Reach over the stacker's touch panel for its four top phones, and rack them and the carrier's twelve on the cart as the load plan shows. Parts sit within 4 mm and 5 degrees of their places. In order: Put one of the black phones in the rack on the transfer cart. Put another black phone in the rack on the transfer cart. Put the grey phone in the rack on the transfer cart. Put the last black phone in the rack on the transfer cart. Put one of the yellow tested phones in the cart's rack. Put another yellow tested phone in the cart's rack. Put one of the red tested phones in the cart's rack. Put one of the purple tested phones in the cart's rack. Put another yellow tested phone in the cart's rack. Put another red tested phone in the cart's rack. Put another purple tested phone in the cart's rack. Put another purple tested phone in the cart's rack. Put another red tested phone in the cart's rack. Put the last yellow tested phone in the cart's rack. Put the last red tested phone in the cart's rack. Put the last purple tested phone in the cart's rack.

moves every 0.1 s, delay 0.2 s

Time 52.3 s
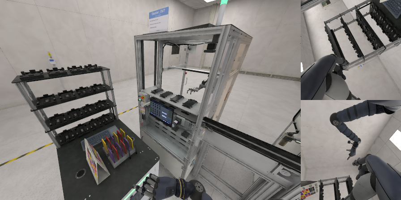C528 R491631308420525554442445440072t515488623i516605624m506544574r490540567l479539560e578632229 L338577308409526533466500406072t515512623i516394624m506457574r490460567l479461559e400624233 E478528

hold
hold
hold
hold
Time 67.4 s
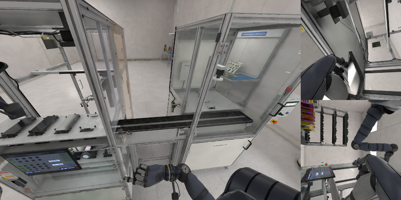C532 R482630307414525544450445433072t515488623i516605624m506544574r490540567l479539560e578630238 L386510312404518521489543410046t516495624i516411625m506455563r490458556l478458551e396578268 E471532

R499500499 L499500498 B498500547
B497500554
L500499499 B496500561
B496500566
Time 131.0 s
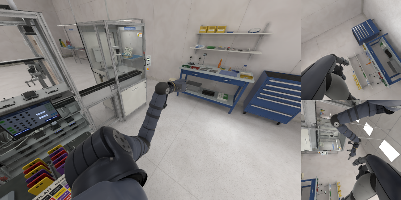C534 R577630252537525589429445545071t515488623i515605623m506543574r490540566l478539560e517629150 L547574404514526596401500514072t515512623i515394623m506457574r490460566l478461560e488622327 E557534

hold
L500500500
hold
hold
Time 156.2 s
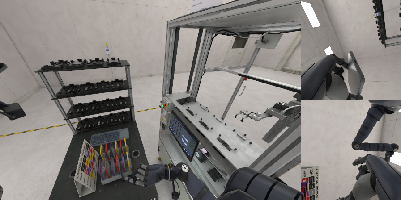C532 R482631307413525543450445433071t515488623i515605623m506543574r490540566l478539560e580630241 L387510311404518521489543411048t516496625i515412626m506455563r490457556l478458551e397579267 E471532

hold
R508498511499506498500
R517495524497511497500
R523493533496515496500
R525493537496518495500
R526493539495519495500
R526492539495519495500
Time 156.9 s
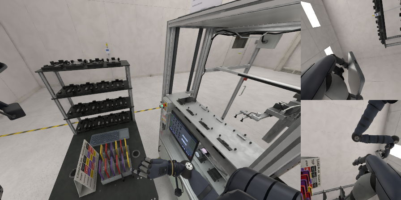C531 R488629316421531553440445442071t515488623i515605623m506544574r490540566l478539560e582629241 L387510311404518521489543411048t516496625i515412626m506455563r490457556l478458551e397579267 E471532

R526492539496519494500
R526492539496519494500
R526493540496519495500
R525492540495519495500
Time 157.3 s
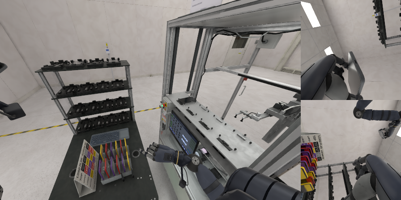C531 R500626334441541570422447465071t515488623i515605623m506544574r490540566l478539560e585628243 L387510311404518521489543411048t516496625i515412626m506455563r490457556l478458551e397579267 E471532

R525492540495519495500
R525492540496519495500e484511516
R525493540496519494500e472516517
R525493541495519494500e466517522
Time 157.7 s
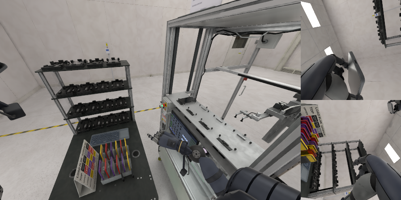C532 R512623351465550579413452492071t515488623i515605623m506544574r490540566l478539560e588628250 L387510311404518521489543411048t516496625i515412626m506455563r490457556l478458551e396579267 E471532

R525494541495519494500e465515527
R525494541495519495500e466512531
R525494542495519495500e467509535
R525493542495519494500e468505538
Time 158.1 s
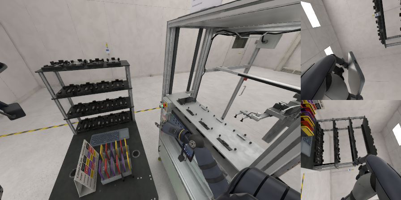C531 R524621369492557582411459519071t515488623i515605623m506544574r490540566l478539560e576634260 L387510311404518521489543411048t516496625i515412626m506455563r490457556l478458551e397579267 E471532

R525493541495519494500e470500540
R525493541495518494500e473496541
R524494542495518494500
R524494542495519494500
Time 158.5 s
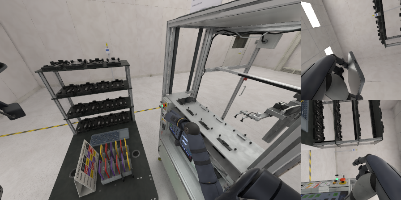C532 R536618387518562576417468546071t515488623i515605623m506544574r490540566l478539560e563636276 L387510311404518521489543411048t516496625i515412626m506455563r490457556l478458551e397579267 E471532

R529498545495519494500t496498499
R530498548495517495500
R529496546495518494500
R525493543495518494500
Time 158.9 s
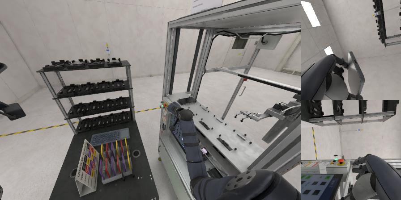C531 R548615405543565563431478569071t516488623i515605623m506543574r490540566l478539560e554632295 L387510311404518521489544411048t516496625i515412626m506455563r490457556l478458551e398579268 E471532

R522491541496518494500
R522491541496518494500
R524494543495518494500
R526495544495517494500
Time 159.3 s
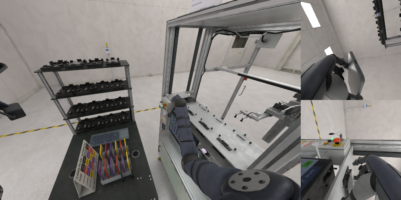C532 R560613422562565544451488587072t515488623i515605623m506544574r490540566l478539560e547620312 L387510311404518521489543411048t516496625i515412626m506455563r490457556l478458551e396579267 E471532

R523496539496515495500
R518496530497512496500
R510497515498507497500
R502498504
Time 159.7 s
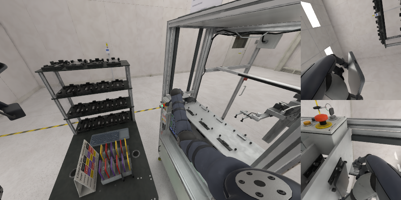C532 R571610439576562521475498597072t515488623i515605623m506544574r490540566l478539560e544600329 L387510311404518521488543411048t516496625i515412626m506455563r490457556l478458551e396579267 E471532

hold
hold
hold
hold
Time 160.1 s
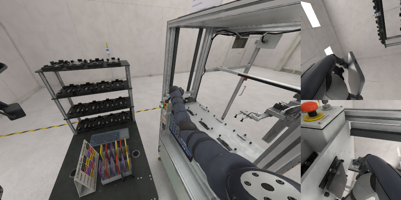C531 R574609443578560515481500598072t515488623i515605623m506543574r490540566l478539560e544592335 L387510311404518521489543411048t516496625i515412626m506455563r490457556l478458551e397579267 E471532

hold
hold
hold
hold
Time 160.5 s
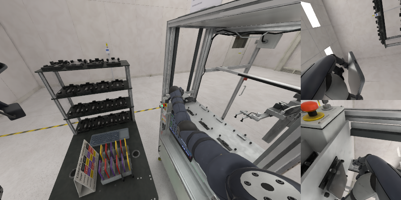C532 R573610443578560515481500598072t515488623i515605623m506544574r490540566l478539560e544592334 L387510311404518521489543411048t516496625i515412626m506455563r490457556l478458551e396579267 E471532

hold
hold
hold
R508505502
R515511504500499500500
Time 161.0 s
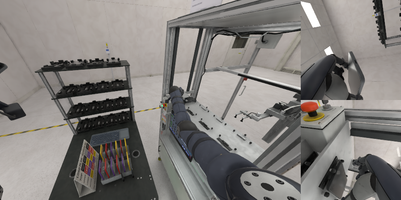C532 R573610443578560515481500598072t515488623i515605623m506544574r490540566l478539560e544592334 L387510311404518521489543411048t516496625i515412626m506455563r490457556l478458551e397579267 E471532

R519514504
R518514504
R517512502
R513510501
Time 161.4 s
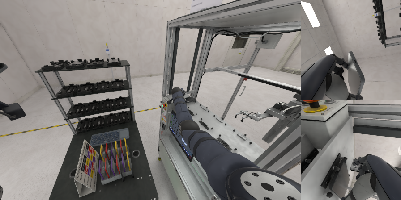C531 R578613445578560516480500598072t515488623i515605623m506544574r490540566l478539560e547591335 L387510311404518521489543411048t516496625i515412626m506455563r490457556l478458551e397579267 E471532

R508506500
hold
hold
hold
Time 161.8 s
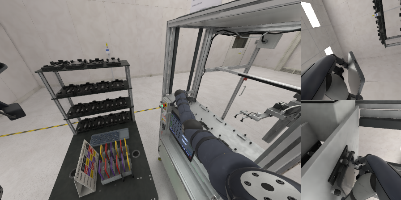C532 R584618445578560516480500598072t515488623i515605623m506544574r490540566l478539560e550591335 L387510311404518521489543411048t516496625i515412626m506455563r490457556l478458551e396579267 E471532

R500500499
hold
Rt501508502i500488502
Rt501515502i500481502
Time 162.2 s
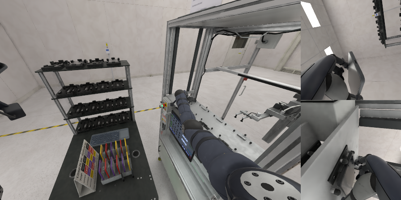C532 R584618445578560516480500598072t515488623i515605623m506544574r490540566l478539560e550591335 L387510311404518521489543411048t516496625i515412626m506455563r490457556l478458551e397579267 E471532

Rt500514501
Ri500497500
Rt501502502i500494501m500500499l501500499
Rt502508502i501484501m500500497r500500497l501501498
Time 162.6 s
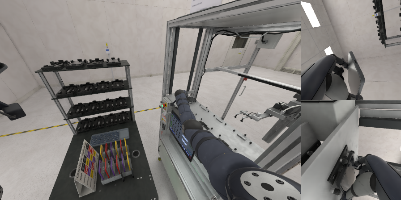C531 R584617445578560516480500598055t514498624i515592625m506544574r490540566l478539560e550591335 L387510311404518521489543411048t516496625i515412626m506455563r490457556l478458551e397579267 E471532

Rt501517502i501475500l501501497
Rt501519501i501476499m500500497r500500497
Rt502521500i502476498m500500497r500500497l501500497
Rm500500497r500500497
